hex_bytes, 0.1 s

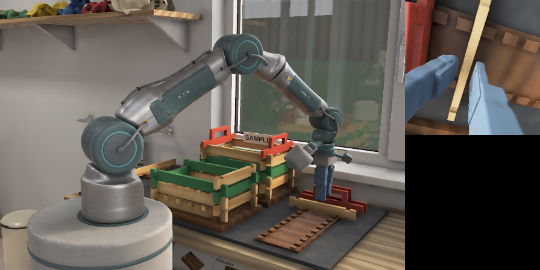R 379 448 1348, 0 100 0, -61 0 -79, 20. Base. Camera 526, 0 18 98, 100 -1 0

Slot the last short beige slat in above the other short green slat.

8007FD86E800800800C73800800800
